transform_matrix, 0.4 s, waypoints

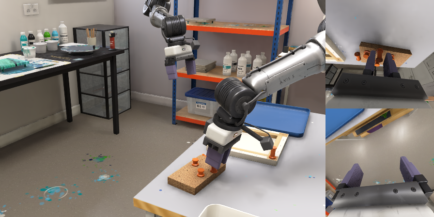R 201 -56 159, -10 24 -97, 92 38 0, 94. L 331 397 58, 10 -19 -98, 88 47 0, 23. Base. Camera 757 1032 462, -38 -86 -34, -92 40 0
right matrix: -0.369 0.924 -0.097 0.201 0.893 0.382 0.238 -0.056 0.257 0.001 -0.966 0.159; gripper: 0.094
left matrix: -0.463 0.881 0.098 0.331 0.861 0.474 -0.188 0.397 -0.212 -0.002 -0.977 0.058; gripper: 0.023
base: 0.000 0.000 0.000

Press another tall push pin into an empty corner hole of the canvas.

left matrix: -0.463 0.881 0.099 0.331 0.861 0.474 -0.186 0.397 -0.211 -0.001 -0.977 0.053; gripper: 0.000
